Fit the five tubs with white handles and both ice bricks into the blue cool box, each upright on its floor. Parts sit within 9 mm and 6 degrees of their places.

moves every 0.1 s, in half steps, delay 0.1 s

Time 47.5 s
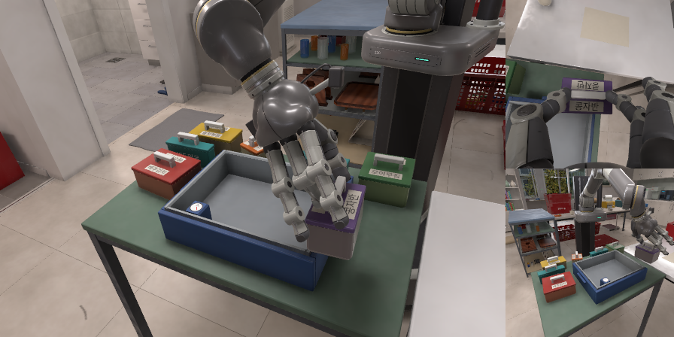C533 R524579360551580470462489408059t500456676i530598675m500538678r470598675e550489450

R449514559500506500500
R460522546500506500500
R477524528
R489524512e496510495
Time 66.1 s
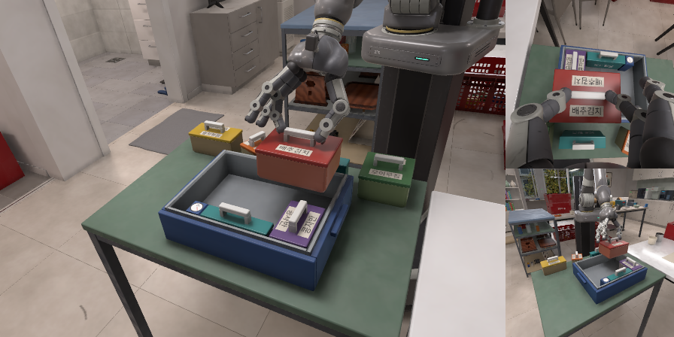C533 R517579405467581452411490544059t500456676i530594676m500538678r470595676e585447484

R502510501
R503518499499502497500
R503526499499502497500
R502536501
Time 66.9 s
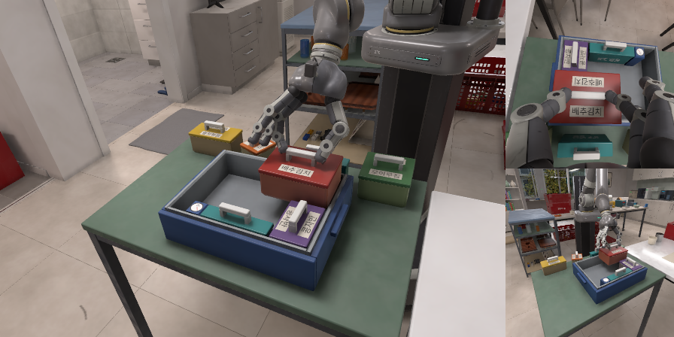C533 R517592405469582452411492544059t500456676i530594676m500538678r470595676e584453470

R501540503
R501528503
R501520503e496516481
R502512501e498510489
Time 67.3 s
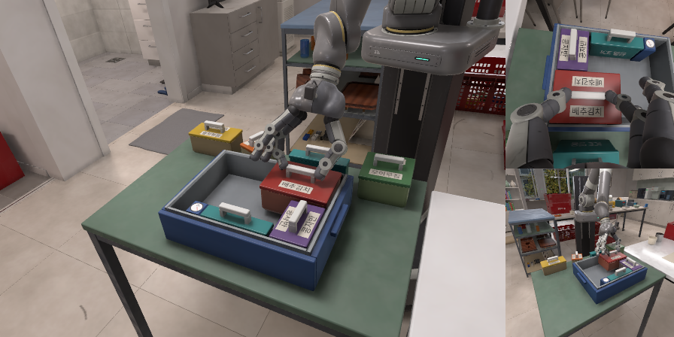C533 R517602405469582452411492545059t500456676i530594676m500538678r470595676e584460459

R503508502e498508492
Re499504497
hold
Rt500507499
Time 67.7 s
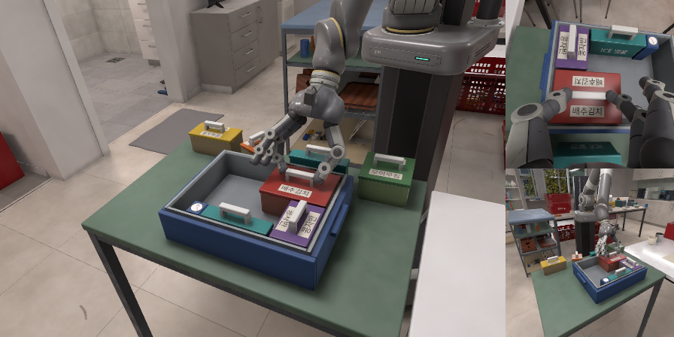C533 R517604405469582452411492545059t500457676i530594676m500539678r470595676e583461457

hold
R504504501t500505499m500489498
R504502501t500502500m500496500
R504498501t500499500m500501500
R503490502t500497500m500501500
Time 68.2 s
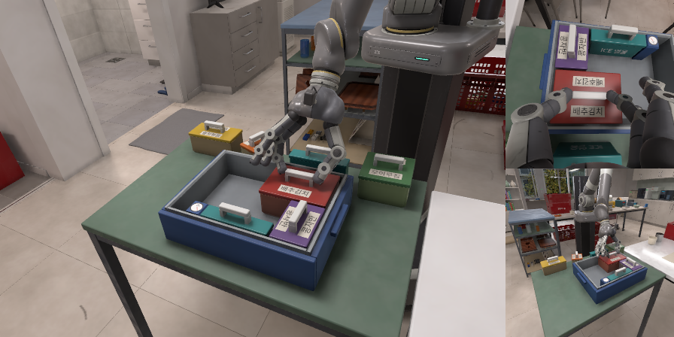C533 R517604405469582452411492545060t500457676i530594676m500541679r470595676e584462457

R498480506t500496500m500502499
R487466520t500495500m500503499
R474460536t500488500i500514493m500512500r500514493
R458462556t500485500i500520489m500516500r500517491
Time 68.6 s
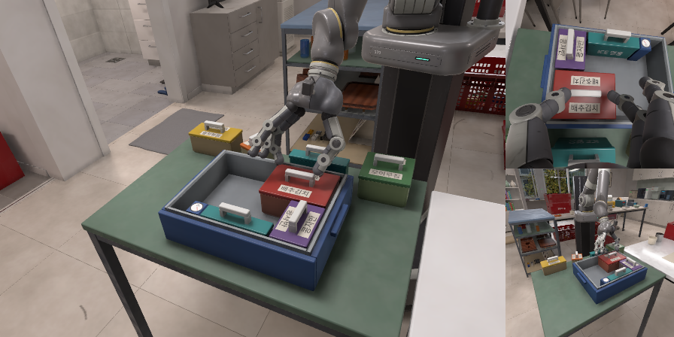C533 R515599408469582452411492545067t500453676i530595676m500544678r470595676e583458462

R447470573r500521488
R441476581503500499500i500515489r500518488
R439482582i500512491r500513490
R439488582i500510493r500507494
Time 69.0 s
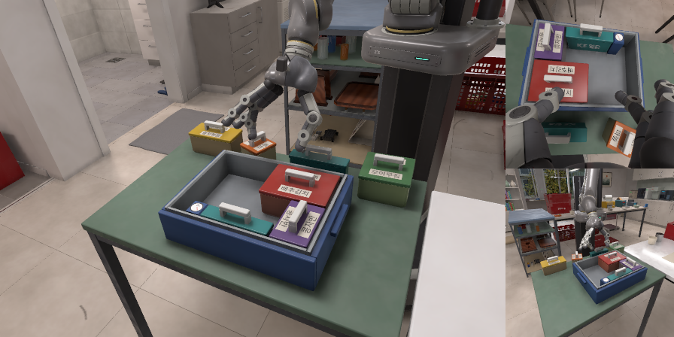C533 R504592424469582453411491544095t500440676i530616663m500558678r470619662e578453475

R439490582r500504496
R440494583i500502498
R440498583503500499500r500503497
R439500582i500503497r500503497
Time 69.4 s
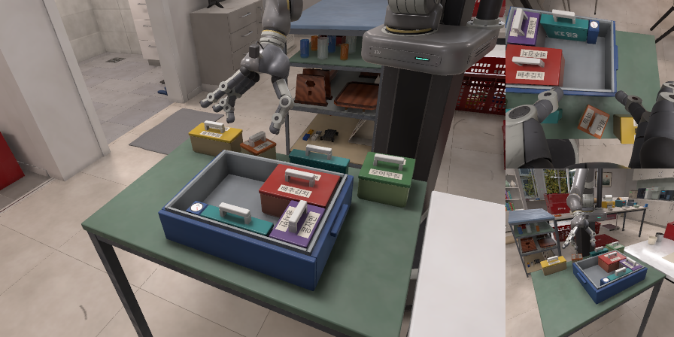C533 R490590443469583453411491544096t500439676i530622660m500558678r470621660e570453481

R439504582r500503497
R439506582r500503497
R439508582502500501500i500505496
R439510582r500503497
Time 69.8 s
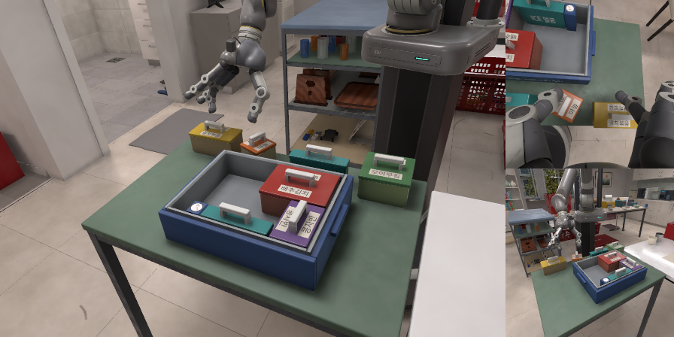C533 R476591461469583454411491544096t500439676i530622659m500558678r470620661e561456484

R440516580i500502498
R448526571
R457532558502500501500r500503497
R471536536r500503497
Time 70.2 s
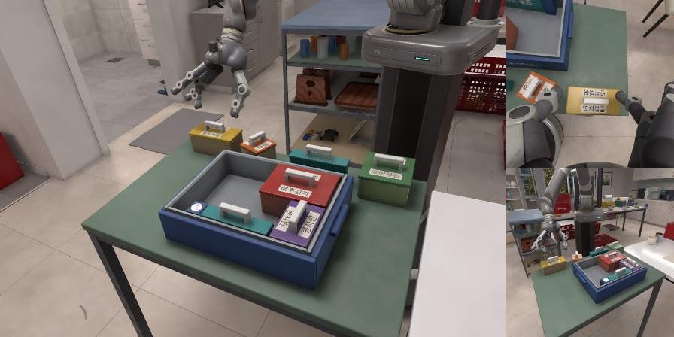C533 R464596478469584454410491544096t500439676i530625657m500558678r470619662e548463487

R486534517r500506494
R496520507
hold
R500500500
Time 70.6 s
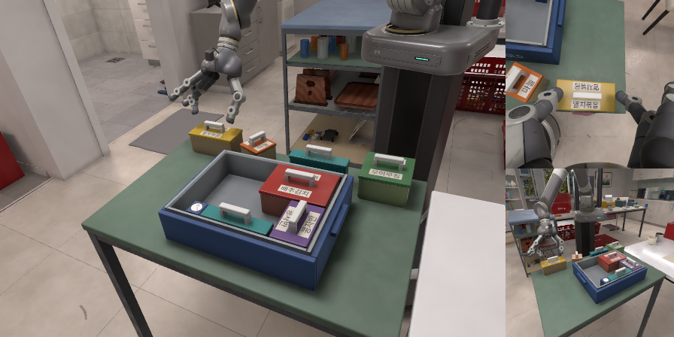C533 R461602481469584455410490544096t500439676i530625657m500558678r470618662e541468488

hold
R500504500t500504500m500496500
R500516500500502500500t500512500m500488500
R500532500
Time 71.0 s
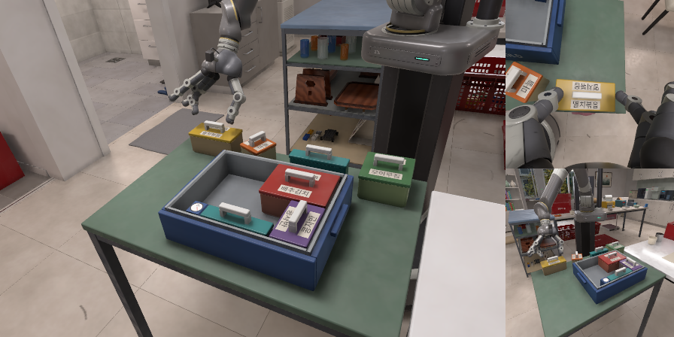C533 R461603482469584455411490544093t500441676i530625657m500557678r470619662e541469488

R498534499m500488500
R499526502t500510500m500488500
R499512502t500500499m500499500
R500506500t500507499i500497502m500491498r500504496
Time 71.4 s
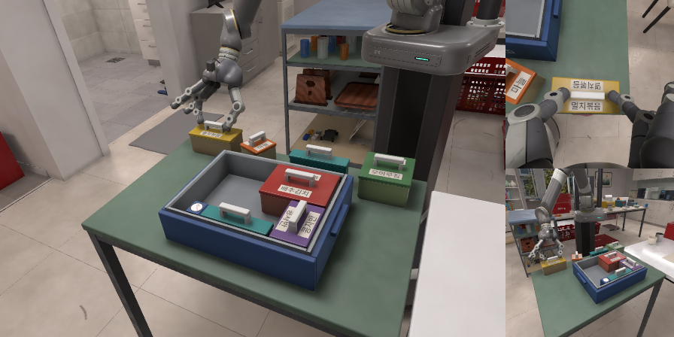C533 R460609482469584455411490544066t500452676i530625657m500542678r470619662e537473488

R500504500t500514498i500493506m500480496r500501499
Rt500522496i500493506m500468491r500497502
Ri500492506m500474493r500495504
R500498500t500520496i500492506m500474493r500495504
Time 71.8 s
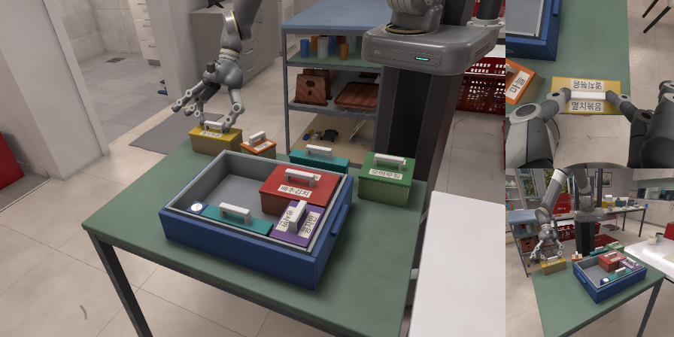C533 R460610481469584455411490544058t500456675i530618662m500537677r470614666e537473488

R502486501t500518497i500492506m500476494r500497502
R503472499t500516498i500492505m500478495r500498501
R502448494t500515498i500492505m500480496r500498501
R505426489t500514498i500492505m500481496r500497502
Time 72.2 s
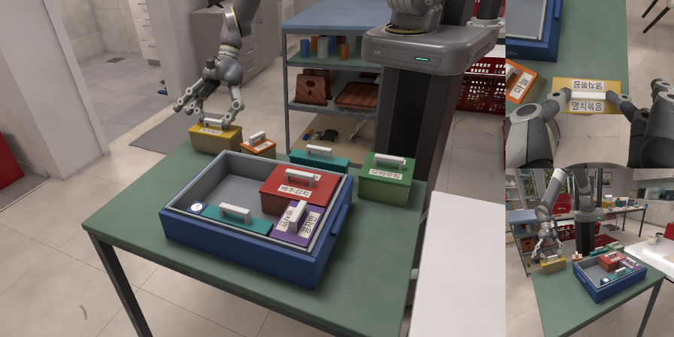C533 R461606481469584455411490544058t500456676i530608669m500538678r470609669e538471488

R511410476t500513498i500492505m500482496r500495503
R518406462t500511498i500492504m500483496
R527414441i500495502m500484496
R531428427t500510499i500497501m500484497r500497501
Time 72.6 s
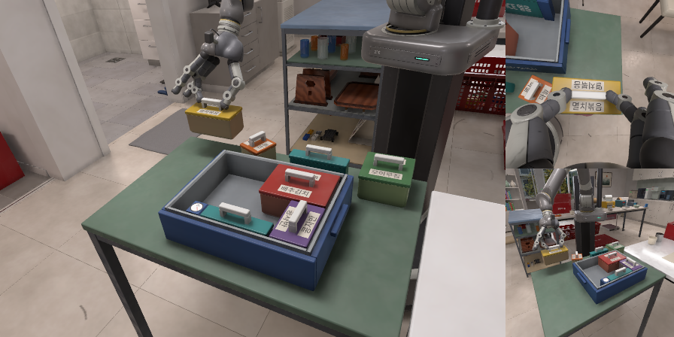C533 R464587475468584455411490545059t500457676i530599675m500539678r470604672e551461488

R536442416i500496501m500485497r500497501
R538452410r500497502
R539462408t500510498r500495502
R541474405
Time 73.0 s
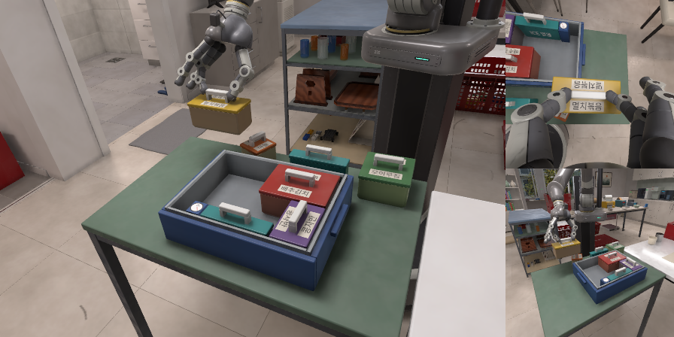C533 R472575455468584455411490545059t500456676i530594676m500538678r470601674e567453487

R542488403r500498501
R541498405m500486497r500497501
R537510414m500485497
R532518430
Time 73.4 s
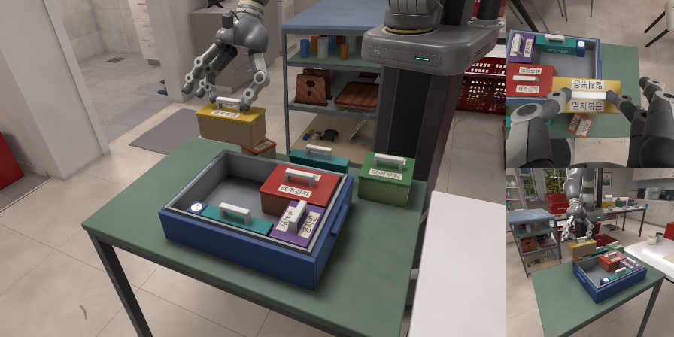C533 R481574434468584455411490545059t500456676i530594676m500538678r470596676e575451483

R519524457497498501500
R509522482
R502512497
R502502501500500500500
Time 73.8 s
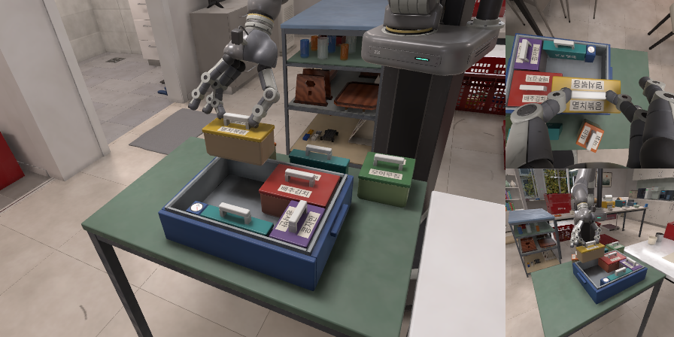C533 R485579426469583455411490544059t500456676i530594676m500538678r470594676e574452479

hold
hold
hold
hold
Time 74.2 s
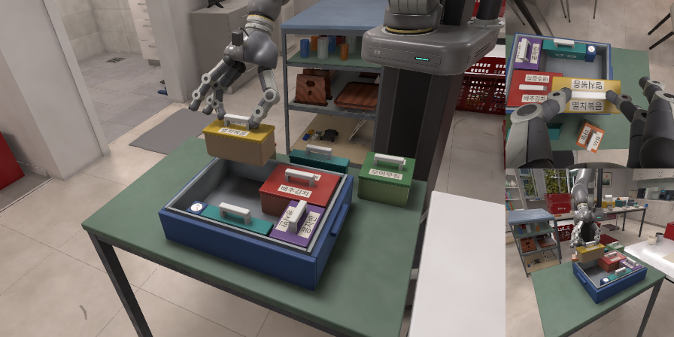C533 R485579426469583455411490544059t500456676i530594676m500538678r470594676e574453478

R502504501
R503512502
R503522502501502498500e494510484
R503528502
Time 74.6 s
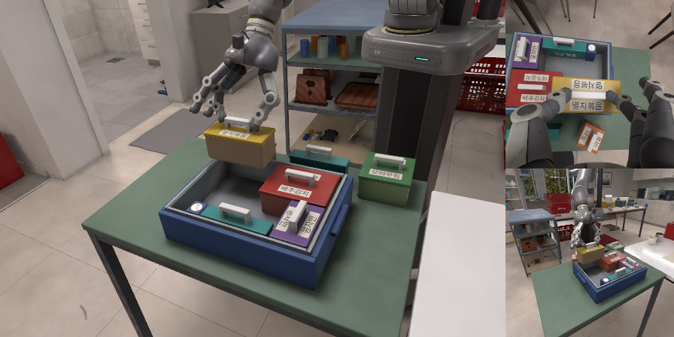C533 R485582426469584455411490544059t500456676i530594676m500538678r470594676e573453478

R502538501
R501544503
R502548501
R502548501
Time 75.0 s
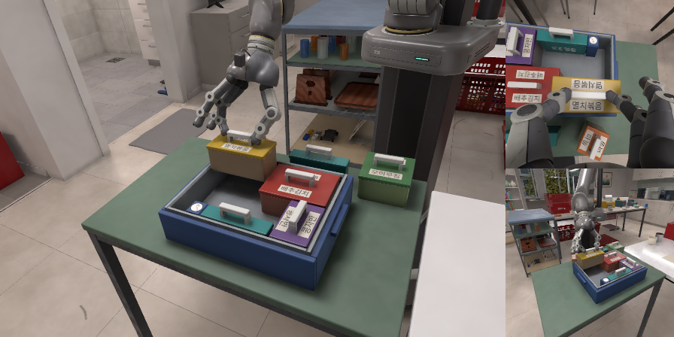C533 R485591426469584455411491545059t500456676i530594676m500538678r470594676e569457473

R500546500
R499542502
R502532501
R503522502
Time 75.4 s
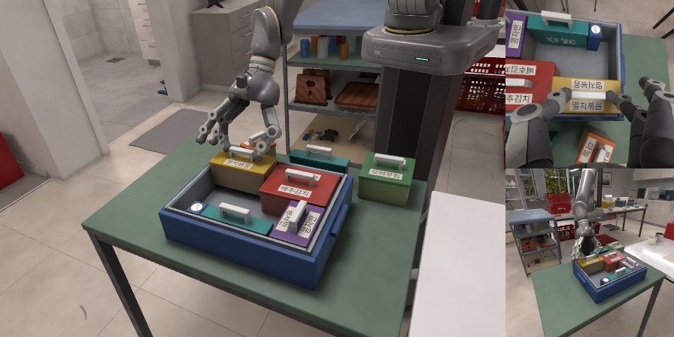C533 R485602426469584456411491545059t500456676i530594676m500538678r470594676e563462468

R502514501
R501508503
hold
hold
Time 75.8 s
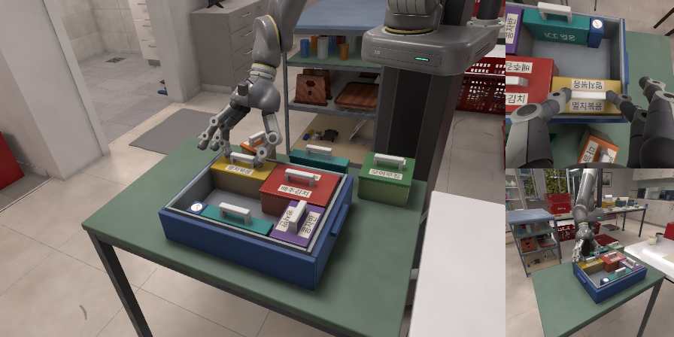C533 R485605426469584455411491545059t500456676i530594676m500538678r470594676e561465466

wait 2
R500500500t500505500m500492499
R500498500t500500501m500499500
R502490501t500498500m500501500
R502478504t500498500m500503500
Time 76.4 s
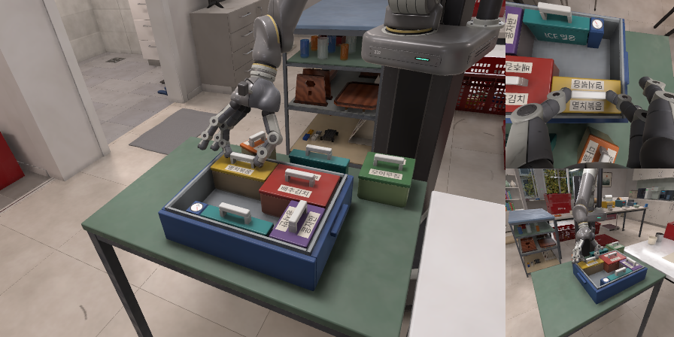C533 R485605426469584455411491545060t500455676i530594676m500539678r470594676e561465466

R503458509500502500500t500497499m500504499
R506446521500508500500t500493500i500509496m500509500r500509496
R513450549500518500500i500519490m500509500r500517491
R520464578502526501500t500495500i500518490r500517491
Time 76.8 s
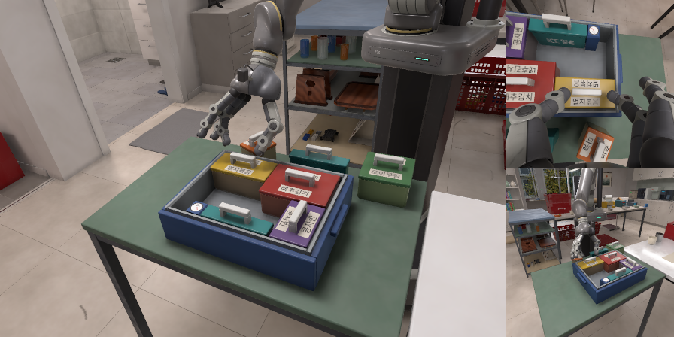C533 R486596429467584456413491548068t500452676i530596675m500543678r470596676e566459472

R524488590502530501500i500516490r500516489
R523510592500532500500i500513491r500514490
R521530581500530500500i500511492m500501500r500511491
R516540566502524501500i500507494r500508494
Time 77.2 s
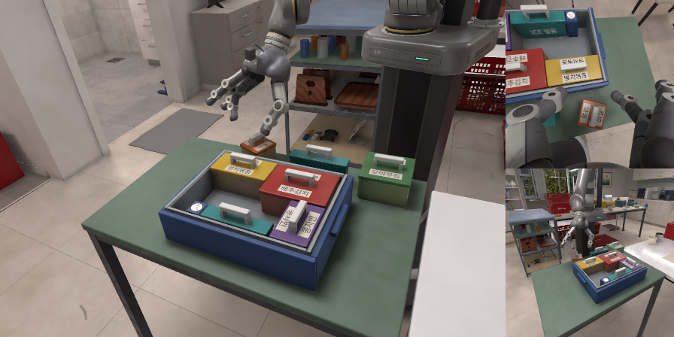C533 R490593448458584465425490566079t500447676i530617663m500550678r470617664e573453479

R511540545502516501500
R505534525502510501500r500503497
R502520511i500504497
hold
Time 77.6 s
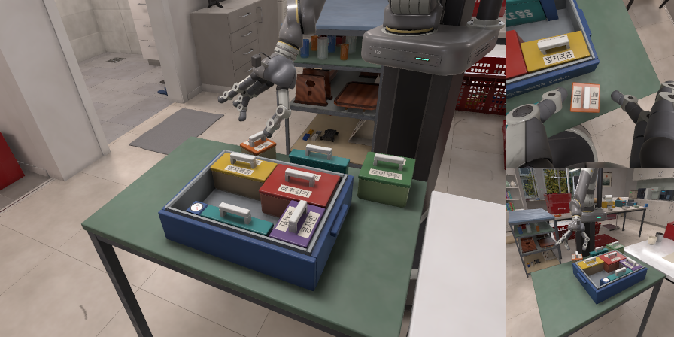C533 R493601459453583471435489575080t500447676i530621660m500550678r470624658e572457471

Ri500503497
hold
R500502500t500504500m500496500
R500510500t500512500m500488500
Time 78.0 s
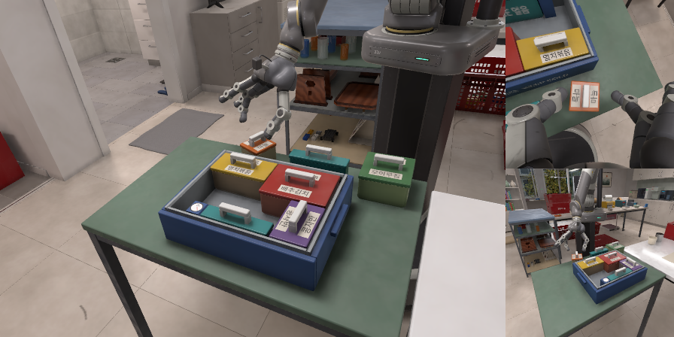C533 R493602459453583472435489575080t500447676i530625657m500550678r470625657e572458470

R500518500m500488500
R501520498498498499500t500512500m500488500
R503516499t500512500m500488500
R502512501t500513500m500488500
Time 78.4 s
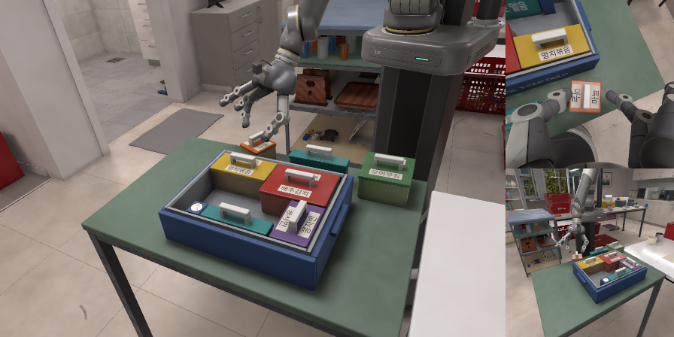C533 R493605459453583471435490575058t500458676i530625657m500539678r470625657e570460467

R500510500t500513500m500488500
R500508500t500513500m500488500
R502508501t500513500m500488500
R502508501t500513500m500488500
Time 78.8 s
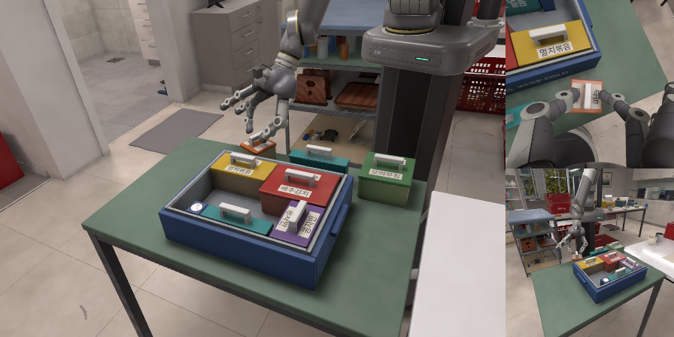C533 R493608459453583471435490575030t500472676i530625657m500525678r470625657e569462464

R500506500t500506498i500498502m500492497r500498501
R498506499t500512495i500493506m500482492r500493506
R500506500t500512494m500482491r500493506
Rt500513495i500492506m500481492r500492506
